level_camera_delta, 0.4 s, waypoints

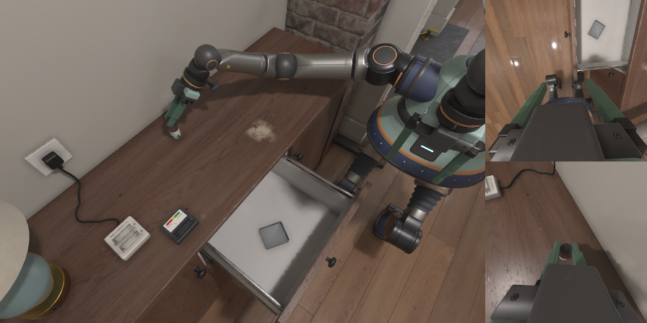R -250 622 580, -60 76 -24, -37 0 93, 22. L 323 467 294, 0 100 0, -78 0 63, 80. Camera 932, -3 83 56, 100 4 0

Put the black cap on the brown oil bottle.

R500500500500500500526 L500500500
